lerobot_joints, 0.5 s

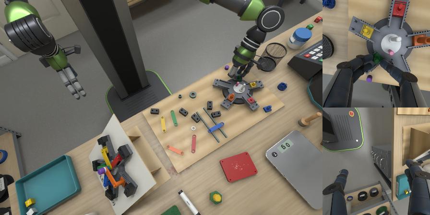R joints 0 -43 129 0 -109 0, 191 -221 164, 29 0 -96, 96 0 29, 126, tips 0 -75 146, 12 74 147, -12 74 147. L joints 31 4 75 34 -92 57, 443 370 59, 10 7 -99, 6 -100 -6, 16, tips 0 17 145, 12 -16 147, -12 -16 147. Torso joints 769. Base. Camera 685 -86 697, -40 15 -90, 50 86 -8
{"right_j1.pos": 0.3, "right_j2.pos": -42.7, "right_j3.pos": 128.7, "right_j4.pos": 0.0, "right_j5.pos": -108.9, "right_j6.pos": -0.3, "right_grip.pos": 100, "right_thumb_x.pos": 0.0, "right_thumb_y.pos": -74.9, "right_thumb_z.pos": 145.6, "right_index_x.pos": 11.5, "right_index_y.pos": 73.7, "right_index_z.pos": 146.7, "right_middle_x.pos": -11.5, "right_middle_y.pos": 73.7, "right_middle_z.pos": 146.7, "left_j1.pos": 31.3, "left_j2.pos": 3.9, "left_j3.pos": 74.9, "left_j4.pos": 34.4, "left_j5.pos": -92.3, "left_j6.pos": 57.2, "left_grip.pos": 12, "left_thumb_x.pos": 0.0, "left_thumb_y.pos": 17.1, "left_thumb_z.pos": 145.3, "left_index_x.pos": 11.5, "left_index_y.pos": -15.6, "left_index_z.pos": 146.7, "left_middle_x.pos": -11.5, "left_middle_y.pos": -15.8, "left_middle_z.pos": 146.8, "t1.pos": 768.8, "forward.pos": 0.0, "left.pos": 0.0, "turn_left.pos": 0.0}

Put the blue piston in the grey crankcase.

{"right_j1.pos": 0.3, "right_j2.pos": -42.7, "right_j3.pos": 128.7, "right_j4.pos": 0.0, "right_j5.pos": -108.9, "right_j6.pos": -0.3, "right_grip.pos": 100, "right_thumb_x.pos": 0.0, "right_thumb_y.pos": -74.8, "right_thumb_z.pos": 145.6, "right_index_x.pos": 11.5, "right_index_y.pos": 73.6, "right_index_z.pos": 146.8, "right_middle_x.pos": -11.5, "right_middle_y.pos": 73.6, "right_middle_z.pos": 146.8, "left_j1.pos": 30.8, "left_j2.pos": 3.1, "left_j3.pos": 83.8, "left_j4.pos": 36.0, "left_j5.pos": -96.5, "left_j6.pos": 66.2, "left_grip.pos": 17, "left_thumb_x.pos": 0.0, "left_thumb_y.pos": 19.1, "left_thumb_z.pos": 145.3, "left_index_x.pos": 11.5, "left_index_y.pos": -18.6, "left_index_z.pos": 146.7, "left_middle_x.pos": -11.5, "left_middle_y.pos": -18.9, "left_middle_z.pos": 146.8, "t1.pos": 768.8, "forward.pos": -0.1, "left.pos": 0.2, "turn_left.pos": 0.0}
